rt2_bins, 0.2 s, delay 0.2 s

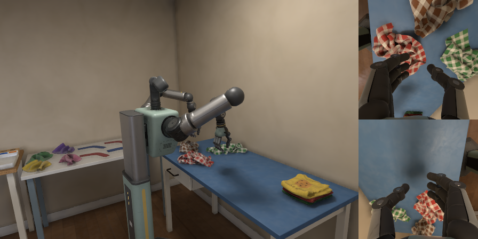R 449 -180 1040, 13 -1 -99, -98 12 -13, 38, tips 0 -29 145, 23 27 147, 0 27 147, -23 27 147. L 494 212 1040, 8 -6 -100, 98 16 7, 38, tips 0 29 145, 23 -27 147, 0 -27 147, -23 -27 147. Base. Camera -564 -1327 1559, 50 84 -21, 85 -52 -5

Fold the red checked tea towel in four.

0 128 131 125 130 129 115 178 128 128 128 128 128 128 128 128 128 128 128 128 130 126 124 118 137 149 178 128 128 128 128 128 128 128 128 128 128 128 128 128 128 128
